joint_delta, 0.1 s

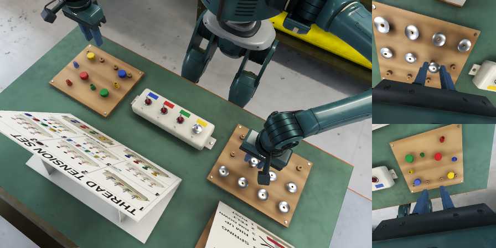R joints 122 63 -113 113 -75 90 -133, 404 -292 149, 0 0 -100, 1 -100 0, 30. L joints 106 58 -113 104 -83 79 -136, 451 295 55, -1 0 -100, 1 -100 0, 29. Torso joints 360. Base. Camera 734 225 706, -38 -21 -90, -53 85 3

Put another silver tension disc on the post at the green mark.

L528468530507533542537492 B500500500
